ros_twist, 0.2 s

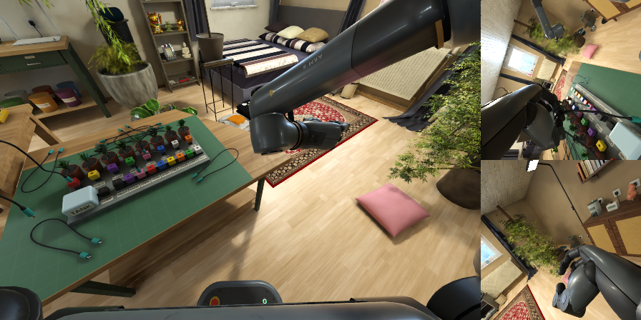R 498 -247 266, 83 -43 -35, -47 -88 -1, 5, tips 17 31 107, 25 62 109, 6 44 75, -13 40 66. L 373 508 311, 44 8 -89, -38 92 -11, 0, tips 16 -42 107, 24 -50 109, 6 -45 63, -14 -43 56. Base. Head -1 47. Camera 126 -3 526, 68 -2 -73, -3 -100 0

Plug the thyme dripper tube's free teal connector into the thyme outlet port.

right_twist: {linear: {x: 0.000, y: 0.000, z: 0.000}, angular: {x: 0.00, y: 0.00, z: 0.00}}
right_gripper: {position: 0.005}
right_thumb: {thumb_x: 0.000, thumb_y: 0.000, thumb_z: 0.000}
right_index: {index_x: 0.000, index_y: 0.000, index_z: 0.000}
right_middle: {middle_x: 0.000, middle_y: 0.000, middle_z: 0.000}
right_ring: {ring_x: 0.000, ring_y: 0.000, ring_z: 0.000}
left_twist: {linear: {x: 0.000, y: 0.000, z: 0.000}, angular: {x: 0.00, y: 0.00, z: 0.00}}
left_gripper: {position: 0.000}
left_thumb: {thumb_x: 0.000, thumb_y: 0.000, thumb_z: 0.000}
left_index: {index_x: 0.000, index_y: 0.000, index_z: 0.000}
left_middle: {middle_x: 0.000, middle_y: 0.000, middle_z: 0.000}
left_ring: {ring_x: 0.000, ring_y: 0.000, ring_z: 0.000}
cmd_vel: {linear: {x: -0.200, y: 0.004}, angular: {z: -0.22}}
head: {pan: 0.00, tilt: 0.00}
